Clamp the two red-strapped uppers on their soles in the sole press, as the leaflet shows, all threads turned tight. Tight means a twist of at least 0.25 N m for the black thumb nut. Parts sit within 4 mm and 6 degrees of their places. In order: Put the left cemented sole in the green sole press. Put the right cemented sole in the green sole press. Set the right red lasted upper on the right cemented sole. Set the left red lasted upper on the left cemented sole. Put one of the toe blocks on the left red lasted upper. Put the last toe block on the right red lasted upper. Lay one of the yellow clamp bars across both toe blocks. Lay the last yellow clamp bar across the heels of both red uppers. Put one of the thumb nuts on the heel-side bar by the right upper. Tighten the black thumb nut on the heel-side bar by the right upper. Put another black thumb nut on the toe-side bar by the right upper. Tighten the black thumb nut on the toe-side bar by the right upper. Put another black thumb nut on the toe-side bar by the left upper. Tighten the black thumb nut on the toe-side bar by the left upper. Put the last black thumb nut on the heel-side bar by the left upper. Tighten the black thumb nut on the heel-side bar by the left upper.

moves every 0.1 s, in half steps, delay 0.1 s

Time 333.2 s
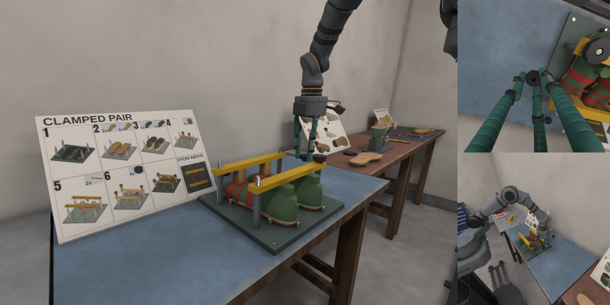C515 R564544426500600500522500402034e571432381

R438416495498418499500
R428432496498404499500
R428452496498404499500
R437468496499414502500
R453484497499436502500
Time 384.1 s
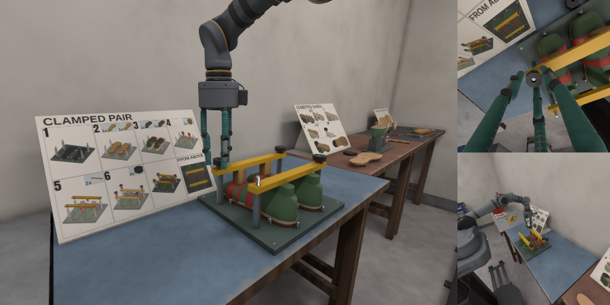C515 R493541385500600500551500586046e535449347

R500500500500390500500e498492503
R502500501500386500500
R500498500500384500500
R499498502500384500500
R500500500500386500500
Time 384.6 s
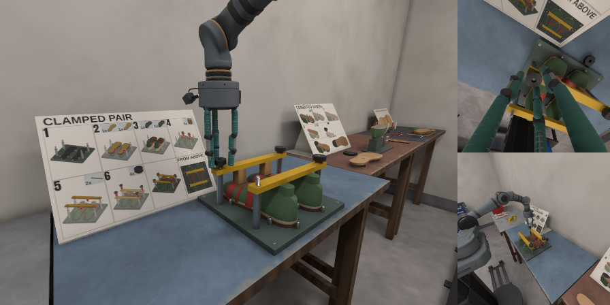C515 R493541386500600500448500586046e534446349

R500500500500386500500
R500500500500384500500e497492505
R500500500500384500500
R500500500500386500500
R500500500500386500500
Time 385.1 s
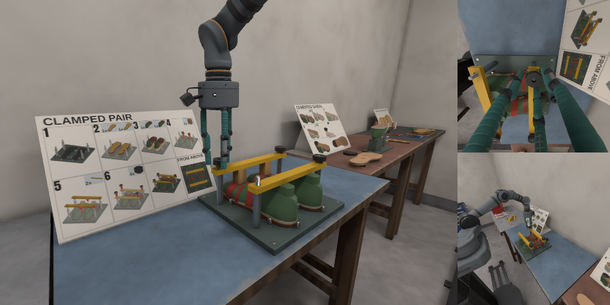C515 R493541386500600500400500494046e533442350

R500500500498386499500
R500498500498386499500e498494508
R500498500500386500500
R500500500500384500500
R500500500500384500500
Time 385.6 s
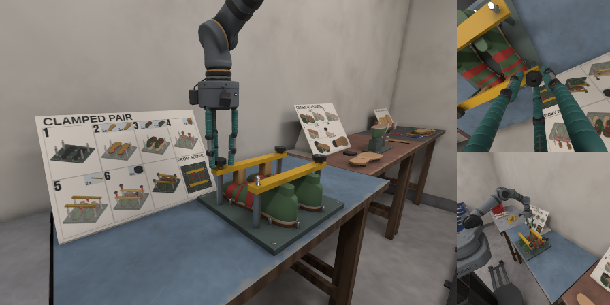C515 R493541385500600500459500409046e533439352

R502500501498386499500
R500500500498386499500
R500500500500386500500e500492504
R500500500500386500500
R500498500500384500500
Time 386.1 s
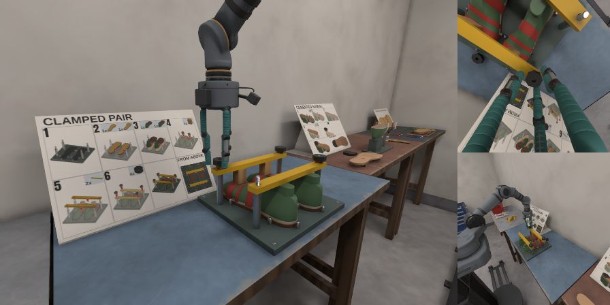C515 R493541386500600500562500421046e532436354

R500500500500384500500
R500500500500394500500
R500500500500434500500
R500500500500476500500
hold
